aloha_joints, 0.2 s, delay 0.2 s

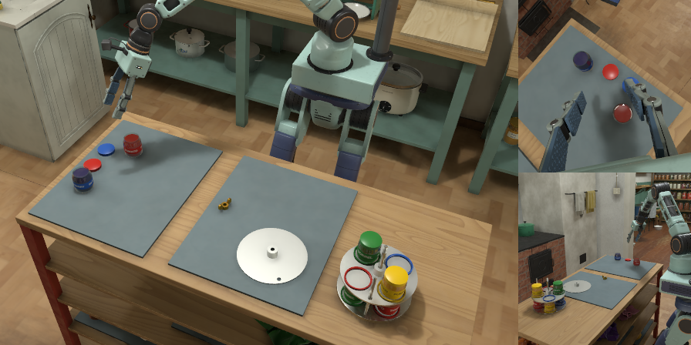R joints 38 40 -12 85 27 29 -30, 528 -491 1020, 40 -29 -87, -60 -80 0, 67. Torso joints 398. Base. Camera 1588 405 1999, -68 -28 -68, -40 91 3
[0.671, 0.694, -0.214, 1.479, 0.465, 0.507, -0.517, 0.49, 0.398, 0.000, 0.000, 0.000]

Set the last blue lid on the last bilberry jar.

[0.760, 0.887, -0.193, 1.355, 0.509, 0.426, -0.520, 0.49, 0.398, 0.000, 0.000, 0.000]
